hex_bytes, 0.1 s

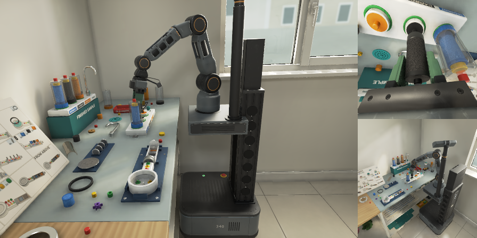R -225 282 1070, -22 97 -10, 39 -1 -92, 37. Base. Camera 427, -1 35 94, 100 4 0

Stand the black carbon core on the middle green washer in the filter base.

8037FD835800800800B80800800800
